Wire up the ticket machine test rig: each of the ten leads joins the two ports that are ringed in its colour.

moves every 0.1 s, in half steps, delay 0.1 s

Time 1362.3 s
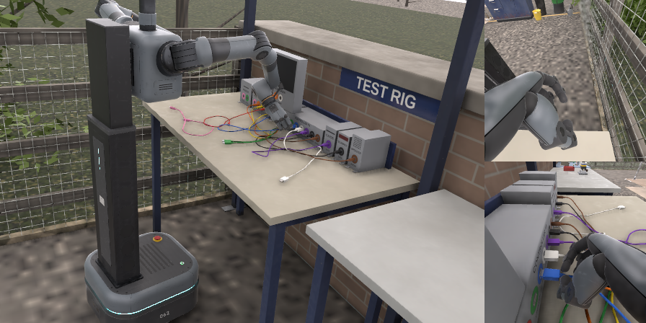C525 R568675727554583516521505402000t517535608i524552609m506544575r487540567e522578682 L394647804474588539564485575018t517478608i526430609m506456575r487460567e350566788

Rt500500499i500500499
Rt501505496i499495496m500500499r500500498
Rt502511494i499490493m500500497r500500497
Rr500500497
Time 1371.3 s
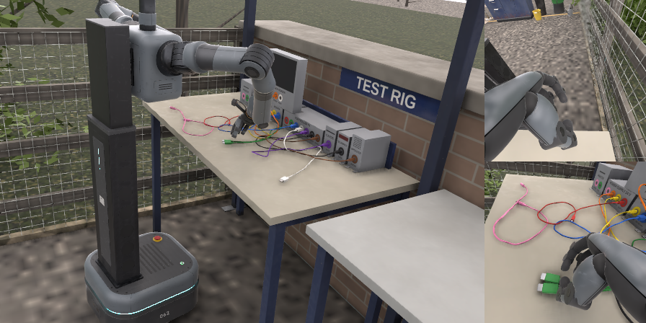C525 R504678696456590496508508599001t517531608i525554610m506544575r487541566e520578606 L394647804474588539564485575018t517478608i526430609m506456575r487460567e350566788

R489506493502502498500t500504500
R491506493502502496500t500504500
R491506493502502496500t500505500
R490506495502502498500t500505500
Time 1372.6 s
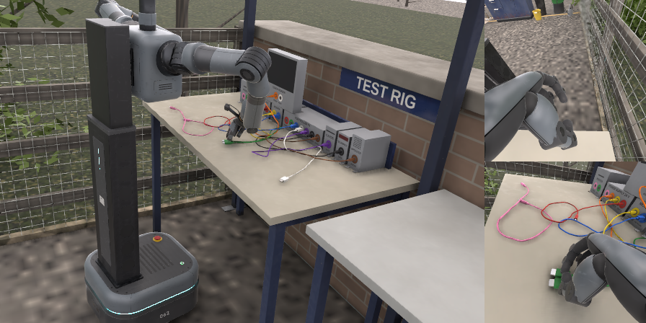C525 R500680694459591501511504599000t517539607i524550609m506544570r487541562e518579603 L394647804474588539564485575018t517478608i526430609m506456575r487460567e350566788

R502508498498502502500m500500499
R500508498
R500506500500500500500
R500506500
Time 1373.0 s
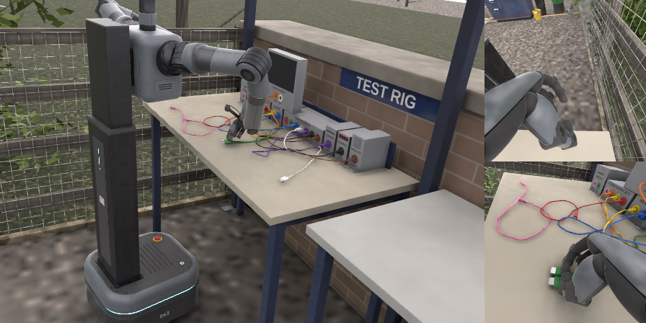C525 R500682694459591500512505599000t517539607i524550609m506544569r487541562e518580604 L394647804474588539564485575018t517478608i526430609m506456575r487460567e350566788

R500506500
R500508500
R500508500t500501499
R500498500t500502500r500501500
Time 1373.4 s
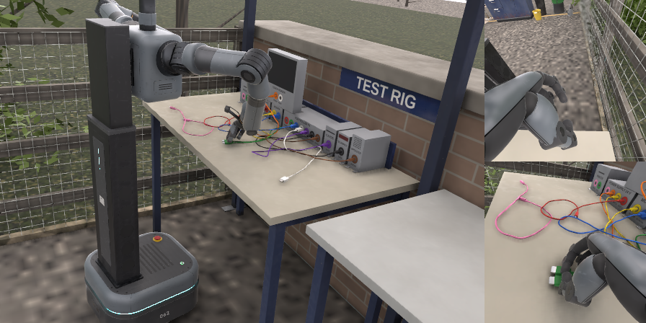C525 R500683694459591501512505599000t518539606i524550609m506544569r487541562e518581604 L394647804474588539564485575018t517478608i526430609m506456575r487460567e350566788

R500498500t501507497i500493495
Rt502513493i499489491m500500499r500501498
Rt502513492i499488491m500500497r500500497
Ri499489492r500500497
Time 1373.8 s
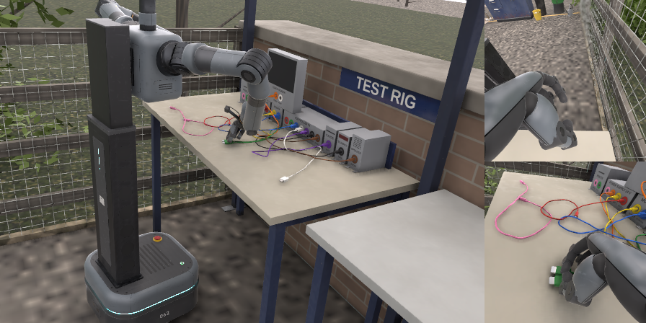C525 R500683694459591501512505599000t517540606i524549608m506544569r487542561e518581604 L394648804474588539564485575018t517478608i526430609m506456575r487460567e350566788

Ri499490492m500500497r500501497
Rt503507496i500493495m500500497
R502502500t502502498i500498498m500500497r500501498
Rt501500499i500500499
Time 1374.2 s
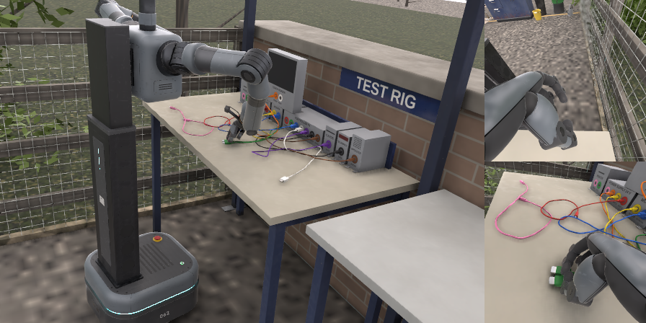C525 R500683694459591501512505599000t515541605i524548607m506544564r486543557e518581604 L394647804474588539564485575018t517478608i526430609m506456575r487460567e350566788

Rt501493501i501508501m500500503r500499502
Rt500484503i502519503m500500506r500499505
Rt500482501i502524502m500500510r500498509
Rt500482502i502517501m500500509r500499508
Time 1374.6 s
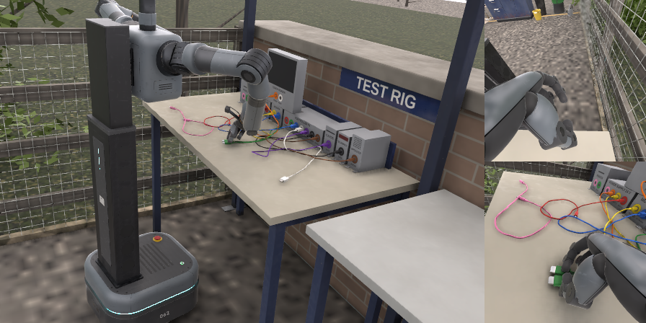C525 R501683694459591501512505599000t516535606i525557608m506544566r487542559e518581604 L394647804474588539564485575018t517478608i526430609m506456575r487460567e350566788

Rt501487502r500499505
Rt501492501i500501500
Rt501498500
Rt500503500i500499500
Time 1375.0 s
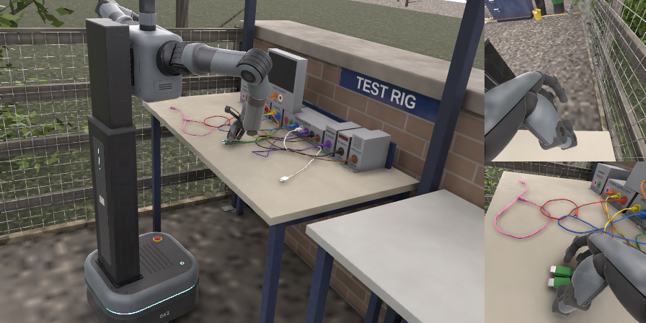C525 R501683694459591501512505599027t517516608i526574609m506544575r487540567e518581604 L394647804474588539564485575018t517478608i526430609m506456575r487460567e350566788

Rt500504500i500499500
hold
Rt500502500i500499500
Rt500502500i500499500
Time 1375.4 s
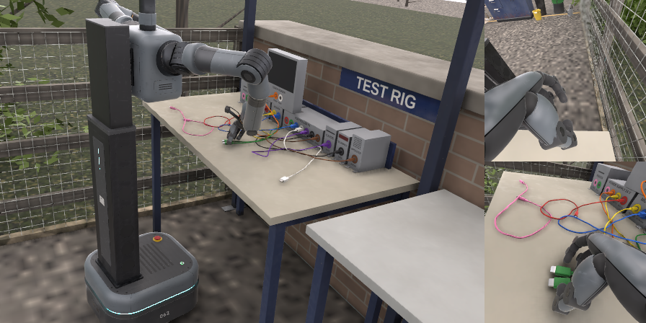C525 R501683694459591501512505599023t517519608i526573609m506544575r487540567e518581604 L394647804474588539564485575018t517478608i526430609m506456575r487460567e350566788

hold
hold
hold
hold
